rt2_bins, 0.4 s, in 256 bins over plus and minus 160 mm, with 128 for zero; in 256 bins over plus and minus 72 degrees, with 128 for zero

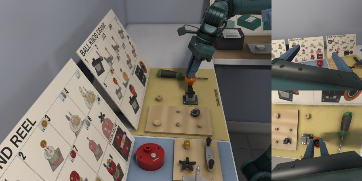R 441 -260 82, 34 -2 -94, -8 -100 -1, 18. L 497 167 409, 85 -47 -24, -52 -82 -24, 110. Camera 799 538 546, -16 -84 -52, -97 22 -5

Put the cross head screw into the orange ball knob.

0 142 90 141 130 140 114 138 128 128 128 128 128 128 0
